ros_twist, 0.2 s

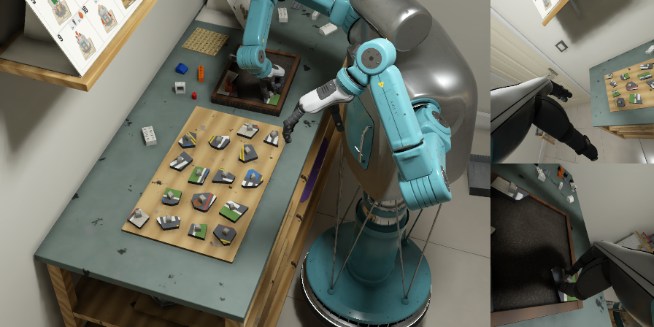R 314 -313 50, 2 2 -100, -89 -46 -3, 7, tips 15 31 125, 16 62 125, 7 44 72. L 388 310 475, 0 0 -100, -100 0 0, 96, tips 15 12 123, 21 -106 124, 4 -106 125. Base. Camera 781 1353 1509, -16 -68 -72, -98 21 2

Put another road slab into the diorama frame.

right_twist: {linear: {x: 0.000, y: 0.000, z: 0.000}, angular: {x: 0.00, y: 0.00, z: 0.00}}
right_gripper: {position: 0.010}
right_thumb: {thumb_x: 0.000, thumb_y: -0.006, thumb_z: 0.000}
right_index: {index_x: 0.000, index_y: 0.000, index_z: 0.000}
right_middle: {middle_x: 0.000, middle_y: 0.000, middle_z: 0.006}
left_twist: {linear: {x: 0.000, y: 0.000, z: 0.000}, angular: {x: 0.00, y: 0.00, z: 0.00}}
left_gripper: {position: 0.096}
left_thumb: {thumb_x: 0.000, thumb_y: 0.000, thumb_z: 0.000}
left_index: {index_x: 0.000, index_y: 0.000, index_z: 0.000}
left_middle: {middle_x: 0.000, middle_y: 0.000, middle_z: 0.000}
cmd_vel: {linear: {x: 0.000, y: 0.000}, angular: {z: 0.00}}
